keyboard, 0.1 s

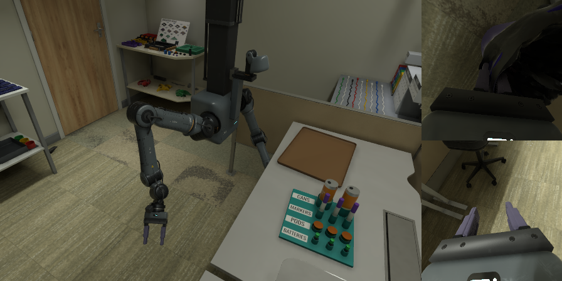R -201 958 647, -2 64 -76, -100 0 3, 60. L 485 1289 1155, 30 95 -1, 95 -30 -6, 16. Base. Camera 1581, 2 56 83, 100 -4 0

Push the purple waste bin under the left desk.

L> d7 f8 s4 x6
